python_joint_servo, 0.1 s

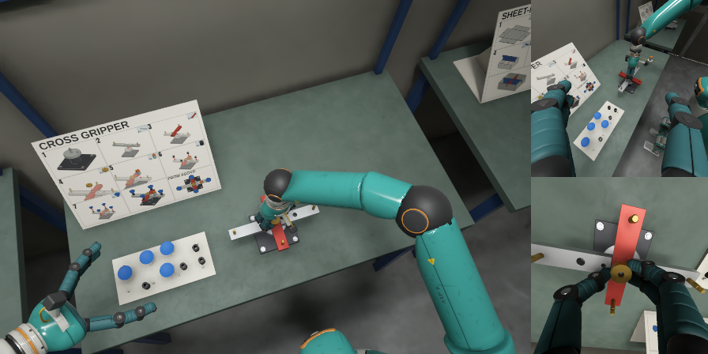R joints 128 25 -124 77 -43 56 128, 506 -2 97, 1 1 -100, -25 97 1, 19, tips 0 -18 145, 12 18 146, -12 18 146. L joints 36 73 35 105 -62 95 -108, 388 339 403, 45 -75 -48, -86 -51 -2, 126, tips 0 75 145, 12 -74 147, -12 -74 147. Torso joints 476. Base. Camera 198 133 1108, 39 -13 -91, -30 -95 1
right.servo_j([2.229, 0.439, -2.172, 1.338, -0.750, 0.985, 2.228])
right.gripper.move(0.019)
right.move_thumb(0.000, -0.018, 0.145)
right.move_index(0.012, 0.018, 0.146)
right.move_middle(-0.012, 0.018, 0.146)
left.servo_j([0.621, 1.267, 0.607, 1.828, -1.076, 1.650, -1.890])
left.gripper.move(0.126)
left.move_thumb(0.000, 0.075, 0.145)
left.move_index(0.012, -0.074, 0.147)
left.move_middle(-0.012, -0.074, 0.147)
torso.move(0.476)
base.move(0.000, 0.000, 0.000)

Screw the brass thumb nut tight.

right.servo_j([2.275, 0.399, -2.262, 1.335, -0.632, 0.943, 2.545])
right.gripper.move(0.005)
right.move_thumb(0.000, -0.004, 0.139)
right.move_index(0.012, 0.007, 0.143)
right.move_middle(-0.012, 0.009, 0.143)
left.servo_j([0.619, 1.265, 0.606, 1.828, -1.077, 1.650, -1.891])
